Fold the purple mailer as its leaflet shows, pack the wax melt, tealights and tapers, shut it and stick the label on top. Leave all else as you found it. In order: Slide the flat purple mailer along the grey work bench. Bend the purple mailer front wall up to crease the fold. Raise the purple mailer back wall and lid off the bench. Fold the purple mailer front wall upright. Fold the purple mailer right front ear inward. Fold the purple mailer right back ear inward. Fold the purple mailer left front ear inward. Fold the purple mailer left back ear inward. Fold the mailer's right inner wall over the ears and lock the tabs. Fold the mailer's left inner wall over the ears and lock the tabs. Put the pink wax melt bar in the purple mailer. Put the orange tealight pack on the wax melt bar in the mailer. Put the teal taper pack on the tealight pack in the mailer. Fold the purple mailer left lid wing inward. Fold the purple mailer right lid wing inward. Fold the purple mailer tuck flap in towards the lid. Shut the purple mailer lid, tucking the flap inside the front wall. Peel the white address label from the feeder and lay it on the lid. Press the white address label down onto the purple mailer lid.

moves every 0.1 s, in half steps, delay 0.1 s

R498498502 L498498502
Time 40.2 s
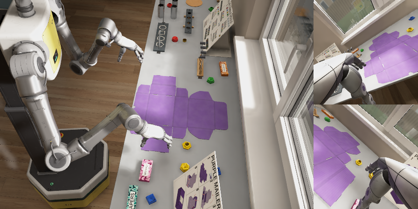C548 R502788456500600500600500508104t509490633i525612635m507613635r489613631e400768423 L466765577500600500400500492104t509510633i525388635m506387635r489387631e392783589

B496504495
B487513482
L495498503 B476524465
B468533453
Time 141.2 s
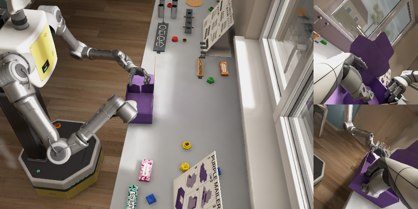C548 R468801507501598521503479598004t517542633i526562634m506561635r489546561e393784440 L477792561495509401403524507070t512490635i525404635m506404635r489403631e375804647

R500500498516502498500t503529486i497485493
Rt502528487i498484493
Rt502528487
Rt502528487
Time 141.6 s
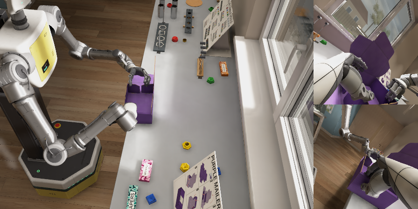C548 R468801507502595531504469595003t517542632i526562635m510562635r489547560e391785440 L477792561495509401403524507070t512490635i525404635m506404635r489403631e375804647

R498502500t502523490i497488495m495485492
R498510500t501516494i497492497m496488494
R498518502t500510497i498494498m497491495
R498520502t500507498i499496498m500492496
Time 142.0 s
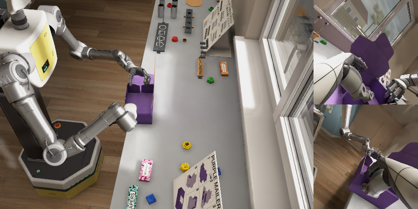C548 R468803507502595531504469595004t517542632i525562635m507562636r489547560e391786440 L477792561495509401403524507070t512490635i525404635m506404635r489403631e375804647

R498524502500500502500t499504499m500493496
R500528502t499502499i499496498m500494497 Lt499505499
R500524502t499502500
R498524502t499502499i500498499m499495498 Lt499505499
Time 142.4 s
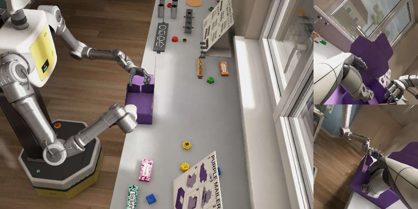C548 R468805507502595531504469595006t517540633i525562634m507562635r489547560e390786441 L477793561495509401403524507068t512488634i525404635m506404635r489403631e375804647

R498524500t500505499i500499500m500496499
R498524500t500505499
R498526500t500505499m500497499
Rt500504499i500499500r500499500
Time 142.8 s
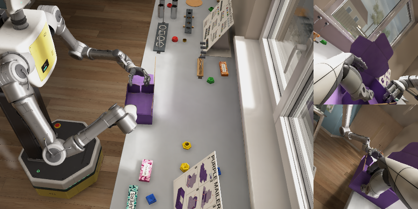C548 R468805507504595531503468595007t517540633i525563634m507562635r489547560e390787441 L477793561495509401403524507068t512488634i525404635m506404635r489403631e375804647

Rt500504499
Rt500503499r500499501
Rt500503499
R496518500t500503499i500499500
R496504500
R496494502t500502500i500499500m500498499
R496494502t500501500i500499500m500499500
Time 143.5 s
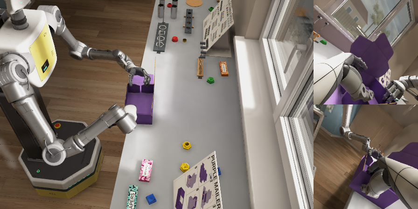C548 R468805507503595531504469595007t517540633i525563635m507563635r489546561e390787440 L477793561495509401403524507068t512488634i525404635m506404635r489403631e375804647

Rt500500499i500501500m500501500
Rt500500499
Rt500499500i500502500m500501500
Rm500501500
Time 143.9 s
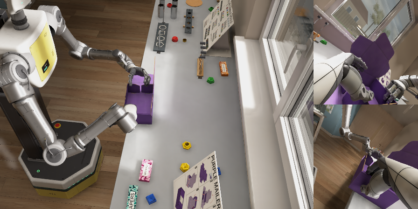C548 R468804507501595531504469595010t517538633i526564635m507564635r489546561e390786440 L477793561495509401403524507069t512489634i525404635m506404635r489403631e375804647

Rt500497500i500503500m500503500
hold
Rm500503500r500500501
Rt500498501i500502500m500504500r500498505
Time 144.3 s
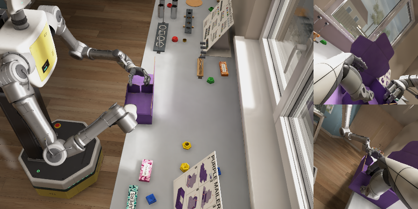C548 R468804507501595531504469595015t516535633i526567635m507566635r489546561e390786440 L477792561495509401403524507069t512489634i525404635m506404635r489403631e375804647

R500494500t499496501i500503500m500504500r500498507
R500484502t499494501i500506500m500506500r500498507
R500464504498500500500r500499505
R498430502490500501500t499496500
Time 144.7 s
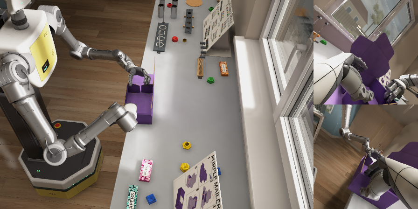C548 R468801507501595530504470595027t515530634i526572635m507573635r489544570e392785440 L477792561495509401403524507069t512489634i525404635m506404635r489403631e375804647

R505414508480502498500
R519430530473506493500t500499500r500500501
R534464555471512489500
R542492570470514487500e560488550
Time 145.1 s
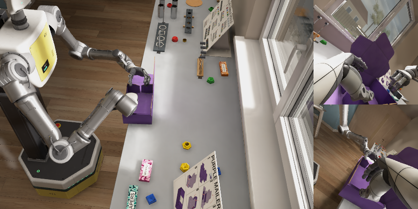C548 R472788512506599513508486599030t515528634i526573635m507574635r489543571e403777440 L477792561495509401403524507069t512489634i525404635m506404635r489403631e375804647

R540518570476514487500
R526556553485510490500
R512586535493504493500
R502602522
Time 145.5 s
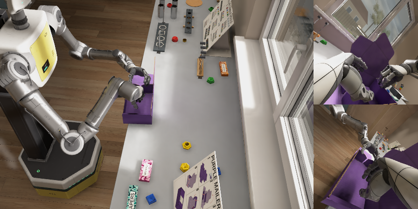C548 R478797523513599500514498599030t515528634i526573635m507574635r489543571e407780449 L477793561495509401403524507069t512489634i525404635m506404635r489403631e375804647

R500596516500500498500
R499576508
R498550504
R498524498
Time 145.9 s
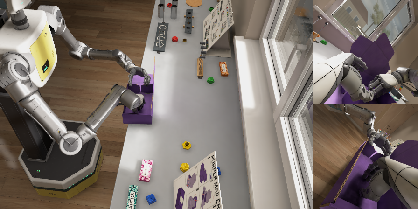C548 R479812526514599500514498599030t515527634i526573635m507574635r489543571e403785452 L477792561495509401403524507068t512488634i525404635m506404635r489403631e375804647

Ri500501501
hold
R498514498
Ri500502501 L500500498
L500484496
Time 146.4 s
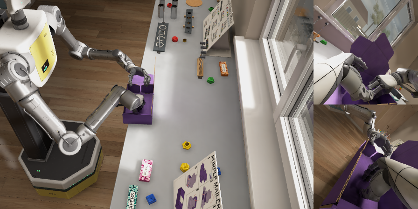C548 R479812526514599500514498599030t515527634i525572635m507574635r489543571e403785452 L477792561495509401403524507068t512488634i525404635m506404635r489403631e375804647

L495470507
Rt500502500i501503501 L484460534i500501500m500501500r500501500
Ri501504501 L471462562i500499500m501500500r500500499
L464470574t500501500i500499500m501500500r500499500
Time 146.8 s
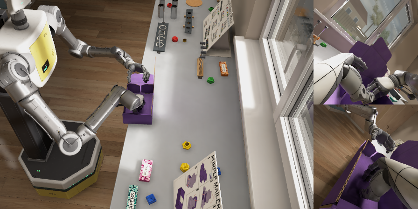C548 R479812526514599500514498599030t515527634i525572635m507574635r489543571e403785452 L475787566495509401403525507073t511493634i525404635m506404635r489404631e374803650

Rt500502500 L469480566m500499500r500499500
L482490536500502500500m499500500
Ri501504502
Ri501505502
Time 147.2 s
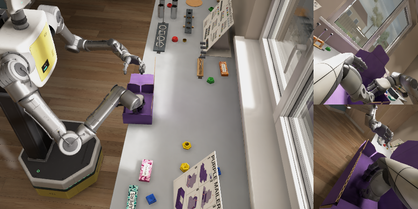C548 R479812526514599500514498599030t515527634i526572635m507574635r489543571e403785452 L469783576495509401403525508074t511494634i525403635m506404635r489403631e366800659

Rt500503500
Li500501500
Ri500506501
Rt500501500i500507501 Lt500501500i500499500m500499500r500501500
Lt499505501i500493501m500496500r499512499
Lt498509501i500491501m501490500r499539484
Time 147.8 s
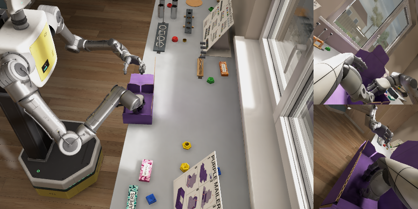C548 R479812526514599500514498599028t515528634i525572635m507574635r489543571e403785452 L470783576494509401403525508075t511495634i525403636m506403635r489403631e367800658

Ri501507501 Lt498512500i500487499m501487500r500551458
Lt499507500m501488500r501536449
Lt499507499r502514462
Ri501507502
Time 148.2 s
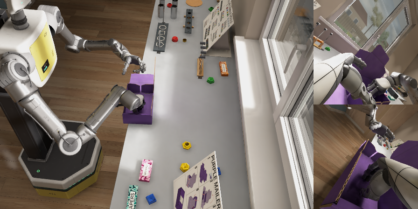C548 R479812526514599500514498599028t515529634i526573635m507574635r489543571e403785452 L470783576494509401403525508100t509506634i525389635m507390636r488455591e367800658

Rt500499500 Lr500501493
L498500502t500497501i500503501m500501500r500500495
Ri500508502 L476520521494492505500t501493501i500506501m500504500
Rt500499500 L447544544489482509500t502490501i500509501m500508500
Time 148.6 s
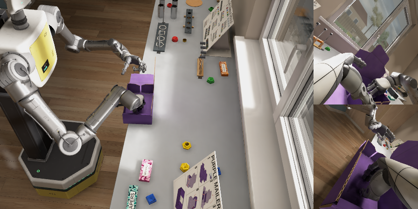C548 R479812526514599500514498599029t515528634i526572635m507574635r489543571e403785452 L469783576494509401403525508104t509510633i525389635m507388636r489457573e367800659

L426560558485476514500t502490500i500510500m500510500
Ri501509501 L422560561485474514500t501491500i501509500m500511500
Ri501510501 L424562559485474514500t501491500i501509500m500511500
L428564556485474514500t501496500i500508500m500511500
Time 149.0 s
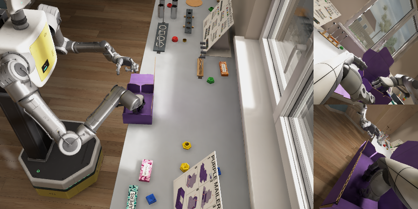C548 R479812526514599501514497599029t515528634i525572635m507574635r489543571e403785452 L457794587509500400402517491081t511497634i525401636m507399636r489457571e342801655

L441576549485476514500t500497500i500502500m500505500
Rt500498500i501509502 L460590537487480511500t500498500i500502500m500503500
L486602520489482509500t500497500
Ri502509502 L504604504491486509500e507522437
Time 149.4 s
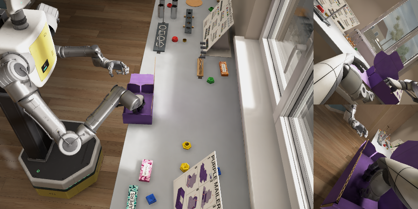C548 R479812525514599500514498599029t515529634i525573635m507574635r489543571e403785452 L445812598529492405404505471067t512491634i526408636m507408636r489457571e321803636

Rt500498501i502510502 L510572497495492507500t500495499m500504499e517514470
L504530500t500501500i500498500m500501500e508504495
Lt500499500i500499500e500500504
Rt499497501 L500500500t500501500i500501499
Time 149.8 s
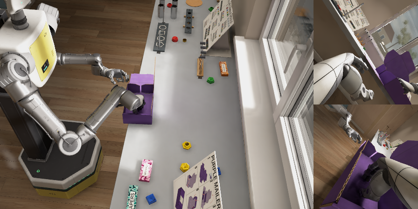C548 R479812525514599501514497599029t515528634i526573635m507574635r489543571e403785452 L447824598534489407406500466062t512488634i526408636m507411635r489457571e323804632

hold
L502500500
Ri501510502 L532498498
L570498498
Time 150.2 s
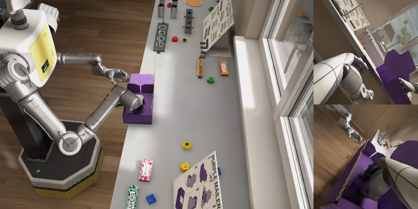C548 R479812525514599500514498599029t515529634i526573635m507574635r489543571e403785452 L447824598534489407406500466063t512489634i526409635m507410636r489457571e325805633

Rt499496500 L564498497
L528500499500498500500
Ri501511502 L502500500
hold
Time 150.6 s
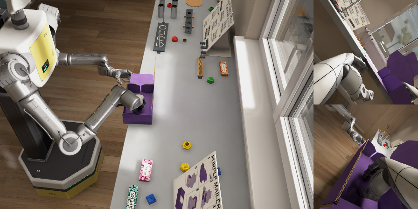C548 R479812526514599500514498599029t515528634i526573635m507574635r489543571e403785452 L458824598534489407406500466063t512489634i526409635m507410636r489457571e333807634

L500496500
Ri502512502 L500472500e495492525
L498442500
L500438500507502491500
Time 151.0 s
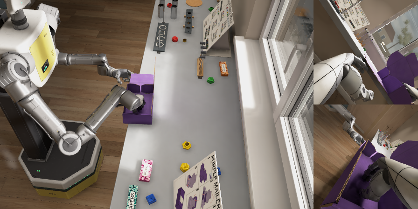C548 R479812525514599501514497599030t515527634i525573635m507574635r489543571e403785452 L458820598534489407406500465063t512489634i526409635m507410636r489457571e331806638

L502452498514506482500
L506464497519508476500
L508468497523508471500
Rt500498501i502513502 L508470495523508469500i500500501
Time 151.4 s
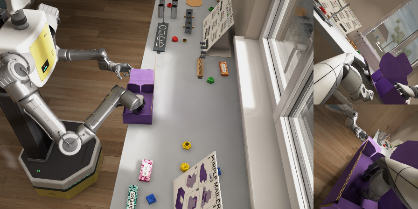C548 R479812525514599501514497599030t515527634i526573635m507574635r489543571e403785452 L458811598530495405406513469063t512489634i525410635m507410636r489457571e333805640

L508472495523508469500
L507476493523508469500
Rt500498501 L507476491523508469500i501499500
L507478491523508471500
